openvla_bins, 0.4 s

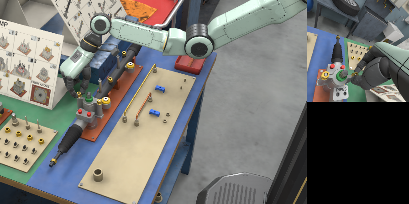R -270 -37 1452, -4 74 67, -77 41 -49, 1, tips 20 43 149, 22 71 150, 8 54 75, -14 52 67. Camera 2034, 5 -73 -68

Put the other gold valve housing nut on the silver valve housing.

128 129 129 128 128 128 6 126 117 131 127 138 131 128 128 128 128 128 128
